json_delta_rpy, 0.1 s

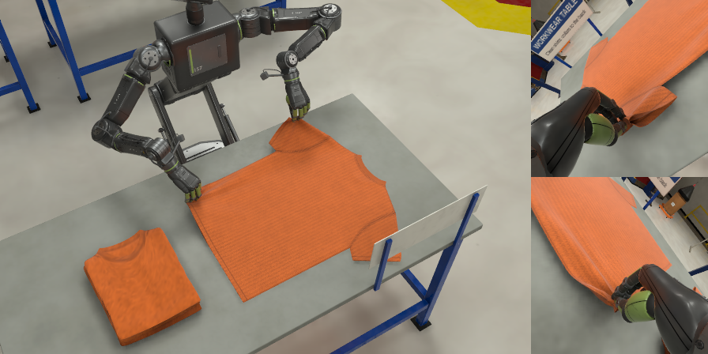R 514 -291 55, 0 0 -100, 86 51 0, 0, tips 16 52 119, 22 57 126, 5 56 126, -12 50 122, -27 51 109. L 413 199 112, -2 1 -100, -99 12 2, 0, tips 17 -47 122, 22 -59 126, 4 -53 124, -12 -49 122, -28 -51 109. Base. Camera 1794 -710 1721, -56 32 -77, 50 86 -1

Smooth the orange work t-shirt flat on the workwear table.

{"right": {"position": {"x": 3.3, "y": 0.0, "z": 3.8}, "rotation": {"roll": -0.2, "pitch": 0.2, "yaw": -1.7}}, "left": {"position": {"x": 8.4, "y": -0.1, "z": 10.1}, "rotation": {"roll": 0.0, "pitch": 0.0, "yaw": 0.4}}}
